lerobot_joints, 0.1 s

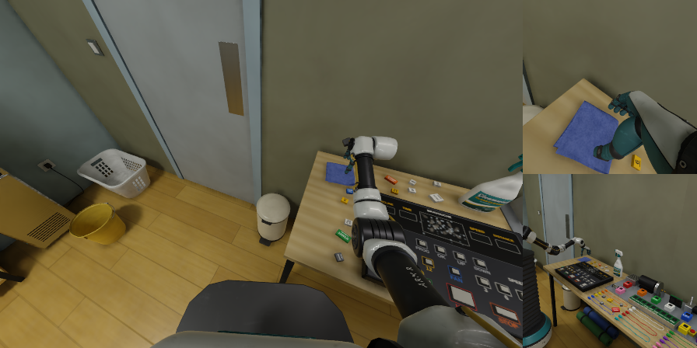R joints 44 14 60 12 -65 9, 666 -354 80, 6 12 -99, 97 -24 3, 77, tips 15 1 124, 21 93 126, 4 93 125, -12 94 122, -27 95 107. Torso joints 399. Base. Camera 78 0 649, 66 4 -75, 5 -100 0
{"j1.pos": 44.2, "j2.pos": 13.9, "j3.pos": 59.8, "j4.pos": 12.4, "j5.pos": -64.6, "j6.pos": 8.8, "grip.pos": 80, "thumb_x.pos": 15.4, "thumb_y.pos": 0.6, "thumb_z.pos": 124.5, "index_x.pos": 21.2, "index_y.pos": 92.7, "index_z.pos": 125.7, "middle_x.pos": 4.1, "middle_y.pos": 93.1, "middle_z.pos": 125.3, "ring_x.pos": -12.4, "ring_y.pos": 93.8, "ring_z.pos": 121.7, "little_x.pos": -27.3, "little_y.pos": 94.9, "little_z.pos": 106.8, "t1.pos": 398.8, "forward.pos": 0.0, "left.pos": 0.0, "turn_left.pos": 0.0}

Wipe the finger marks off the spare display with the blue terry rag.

{"j1.pos": 46.5, "j2.pos": 9.2, "j3.pos": 51.8, "j4.pos": 2.0, "j5.pos": -61.0, "j6.pos": 7.2, "grip.pos": 81, "thumb_x.pos": 15.5, "thumb_y.pos": 0.6, "thumb_z.pos": 124.5, "index_x.pos": 21.2, "index_y.pos": 93.6, "index_z.pos": 125.4, "middle_x.pos": 4.4, "middle_y.pos": 93.5, "middle_z.pos": 125.3, "ring_x.pos": -12.4, "ring_y.pos": 93.2, "ring_z.pos": 121.7, "little_x.pos": -27.2, "little_y.pos": 94.9, "little_z.pos": 106.7, "t1.pos": 398.8, "forward.pos": -0.1, "left.pos": -0.2, "turn_left.pos": 0.0}
